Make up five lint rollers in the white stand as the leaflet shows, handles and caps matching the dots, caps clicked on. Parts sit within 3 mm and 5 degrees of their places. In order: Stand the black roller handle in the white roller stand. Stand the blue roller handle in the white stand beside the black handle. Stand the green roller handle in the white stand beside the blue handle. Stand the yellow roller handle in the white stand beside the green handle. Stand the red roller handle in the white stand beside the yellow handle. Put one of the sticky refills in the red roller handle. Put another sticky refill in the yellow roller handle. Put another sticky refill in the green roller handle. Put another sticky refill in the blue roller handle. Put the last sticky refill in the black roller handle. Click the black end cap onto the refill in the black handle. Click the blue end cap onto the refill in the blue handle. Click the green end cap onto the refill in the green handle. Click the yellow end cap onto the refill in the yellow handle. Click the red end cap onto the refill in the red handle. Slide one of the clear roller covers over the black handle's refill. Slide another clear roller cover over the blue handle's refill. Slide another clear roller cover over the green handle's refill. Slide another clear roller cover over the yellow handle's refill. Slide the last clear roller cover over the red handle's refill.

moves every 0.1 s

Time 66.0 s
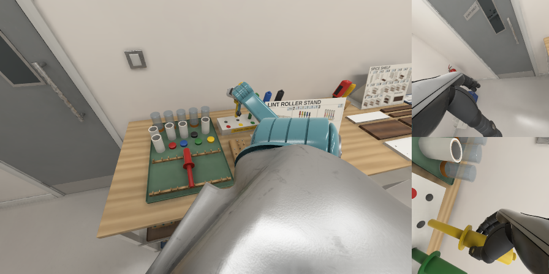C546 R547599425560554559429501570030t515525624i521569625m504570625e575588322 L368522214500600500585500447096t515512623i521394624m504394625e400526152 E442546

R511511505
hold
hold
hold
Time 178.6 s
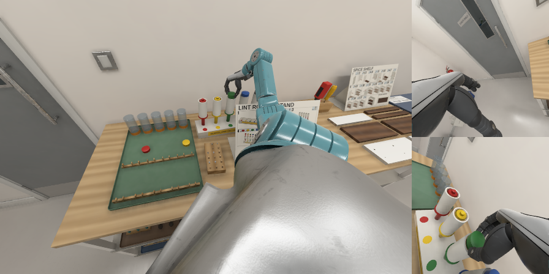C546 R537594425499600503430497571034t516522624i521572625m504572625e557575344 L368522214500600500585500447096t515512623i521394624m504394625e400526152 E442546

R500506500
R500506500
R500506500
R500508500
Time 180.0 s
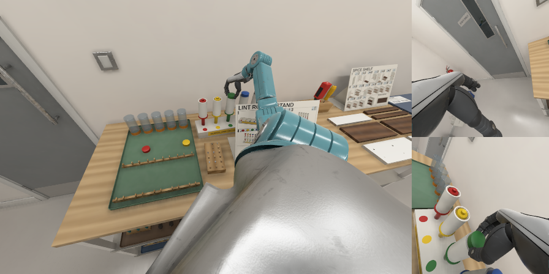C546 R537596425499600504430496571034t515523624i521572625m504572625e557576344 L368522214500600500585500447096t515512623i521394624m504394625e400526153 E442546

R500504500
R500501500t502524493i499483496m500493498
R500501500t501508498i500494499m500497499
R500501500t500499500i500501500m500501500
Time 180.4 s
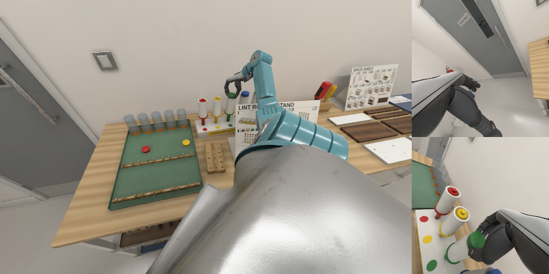C546 R537595425499600503430497571035t515522624i521572625m504572625e557576343 L368522214500600500585500447096t515512623i521394624m504394625e400526152 E442546

Rt500499500i500501500m500501500
Rt500499500i500502500m500502500
Rt500499500i500502500m500502500
Rt500494500i500506500m500506500
Rt500493500i500507500m500506500
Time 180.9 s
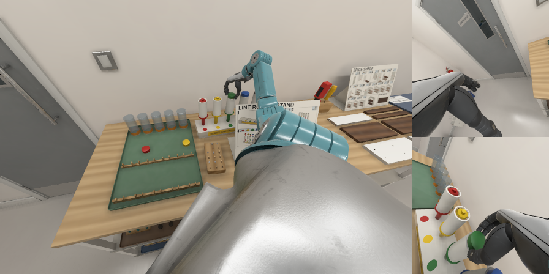C546 R537596425499600503430497571045t515517624i522578625m504577625e557576343 L368522214500600500585500447096t515512623i521394624m504394625e400526152 E442546

Ri500504500
Rt500498500
hold
hold
R500487500
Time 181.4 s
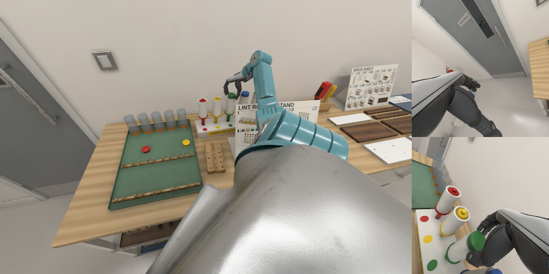C546 R537595425499600503430497571052t515513624i522580625m504580625e557576343 L368522214500600500585500447096t515512623i521394624m504394625e400526152 E442546

R499473499
R490463497500499500500
R479461496500498500500
R464473494500497500500
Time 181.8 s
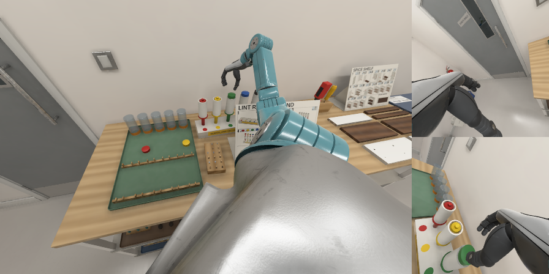C546 R531580423499600503429497570052t515513624i522580625m504580625e557570346 L368522214500600500585500447096t515512623i521394624m504394625e400526152 E442546

R452491492499495500500
R447505491499495500500
R447511490500495500500t500499500m500501500
R449514485500495501500e478516498
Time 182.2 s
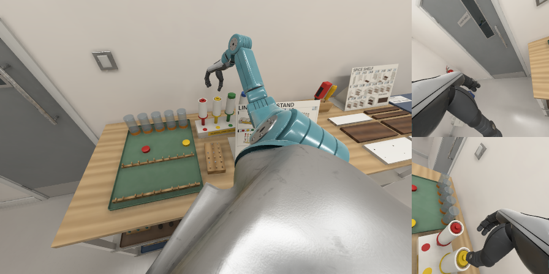C546 R509582419500600502424498565052t515513624i522580625m504581625e550571348 L368522214500600500585500447096t515512623i521394624m504394625e400526152 E442546

R451514480499495501500
R454515475499495500500
R457515470500494500500i500501500
R461515464500494500500
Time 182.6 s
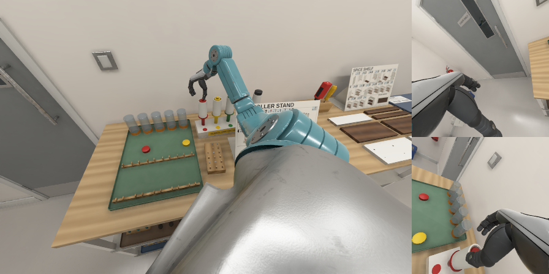C546 R491588409500600502419499559053t515513624i522581625m504581625e543579345 L368522214500600500585500447096t515512623i521394624m504394625e400526152 E442546

R465516461499495500500
R470523462499495500500
R474531465499495501500
R479540471499495501500
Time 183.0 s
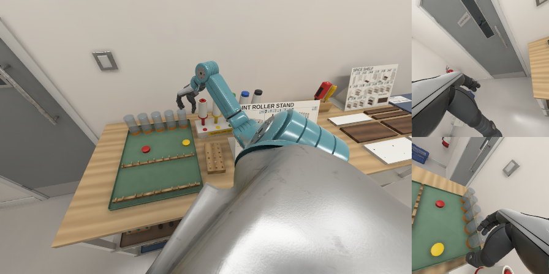C546 R477599392500600501415499552053t515513624i522581625m504581625e540589339 L368522214500600500585500447096t515512623i521394624m504394625e400526152 E442546

R485546478499495500500
R489551485499495499500
R492553489499495500500m500501500e501519479
R495554493500495500500e500517479
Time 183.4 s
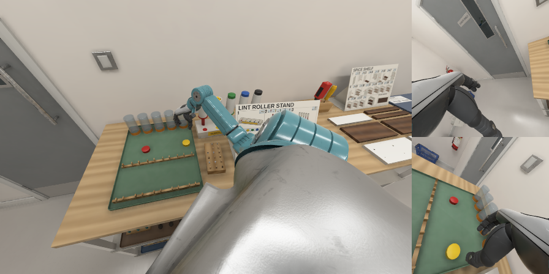C546 R472621385500600500411500546054t515513624i522581625m504581625e541598330 L368522214500600500585500447096t515512623i521394624m504394625e400526152 E442546

R498552496500496500500
R499542498500497500500
R499531499
R500516499
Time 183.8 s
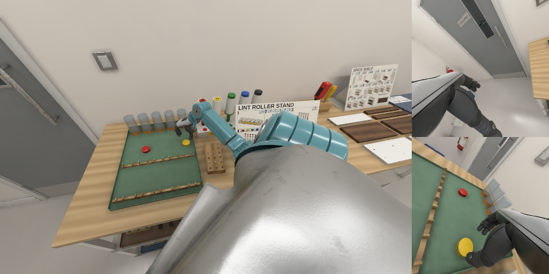C546 R472637385500600500410500543054t515513624i522581625m504582625e540602324 L368522214500600500585500447096t515512623i521394624m504394625e400526152 E442546

hold
R500500500
hold
R500501500
R500507500
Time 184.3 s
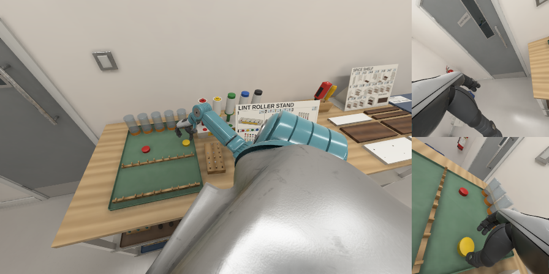C546 R472638385500600500410500543054t515513624i522581625m504582625e541602323 L368522214500600500585500447096t515512623i521394624m504394625e400526152 E442546

R500515500
R500521500
R500522500
R500519500
